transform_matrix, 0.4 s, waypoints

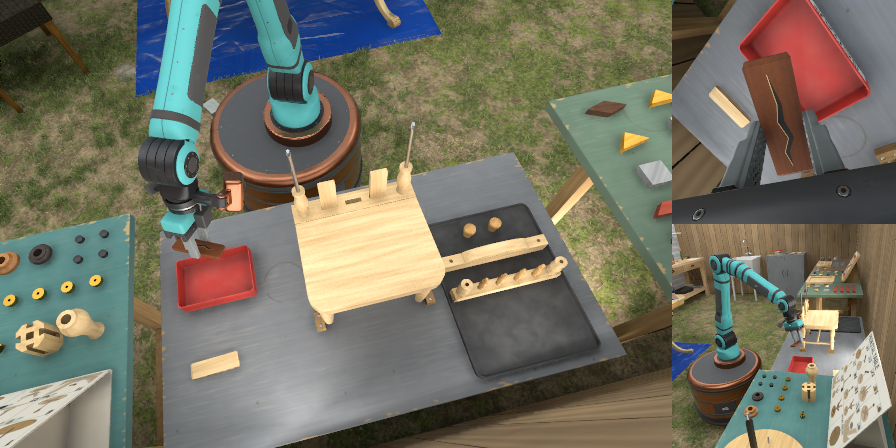R 55 -709 197, 0 -31 -95, 7 95 -31, 35. Base. Camera 460 -1000 970, -13 45 -88, 98 18 -6
matrix: -0.998 0.069 0.005 0.055 0.064 0.948 -0.313 -0.709 -0.026 -0.312 -0.950 0.197; gripper: 0.035
base: 0.000 0.000 0.000

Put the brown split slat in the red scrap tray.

matrix: -0.988 -0.153 0.000 0.042 -0.153 0.988 -0.001 -0.722 0.000 -0.001 -1.000 0.081; gripper: 0.000
